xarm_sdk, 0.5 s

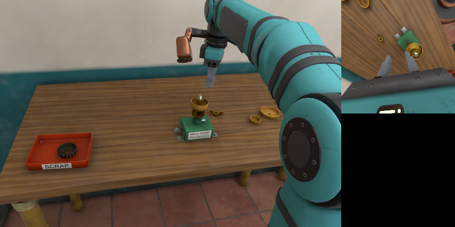R 639 -51 1026, -1 0 -100, -88 47 1, 37. Camera -75 237 1416, 80 -18 -57, -18 -98 5
arm.set_servo_cartesian([639.3, -50.6, 1026.3, 179.5, 0.0, -117.8])
arm.set_gripper_position(287)

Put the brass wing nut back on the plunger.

arm.set_servo_cartesian([694.0, -113.9, 939.6, 179.7, -0.2, -117.9])
